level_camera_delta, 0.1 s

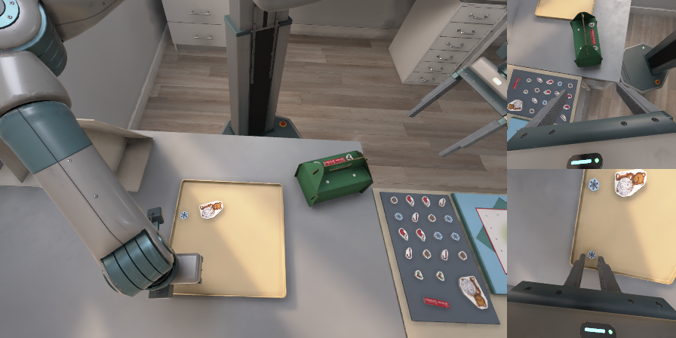R -142 604 51, 0 100 0, 100 0 4, 31. L 460 453 375, -41 91 -11, -28 0 96, 120. Base. Camera 644, 3 87 49, 100 -4 0

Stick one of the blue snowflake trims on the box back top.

R501519501 L500500500 B500500500
